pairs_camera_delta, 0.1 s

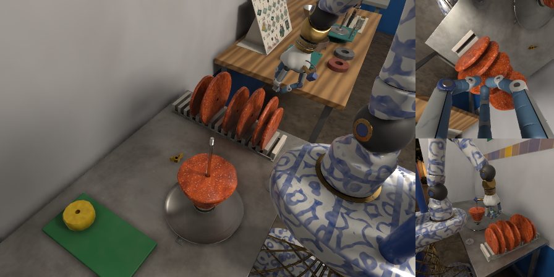R 233 -164 882, -29 65 70, -93 -37 -5, 8, tips 0 -16 143, 9 5 142, -9 5 142. Base. Camera 767, 7 -70 -71

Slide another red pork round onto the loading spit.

position x=+11 y=+8 z=+13 rotation rx=-0.7 ry=+9.1 rz=+7.8 grip=+10 thumb thumb_x=+0 thumb_y=-5 thumb_z=+3 index index_x=+10 index_y=+5 index_z=+4 middle middle_x=-9 middle_y=+5 middle_z=+4
